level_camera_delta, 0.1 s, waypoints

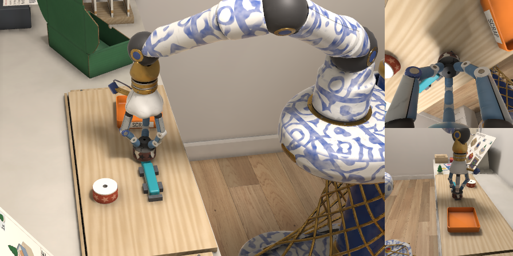R -68 945 1226, 0 100 0, 89 0 46, 23, tips 0 -20 146, 17 9 146, -17 10 146. Base. Camera 1019, 3 59 80, 100 -5 0

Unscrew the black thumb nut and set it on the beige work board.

R500499500500493500485t500516493i480489489m519489489 B500500500
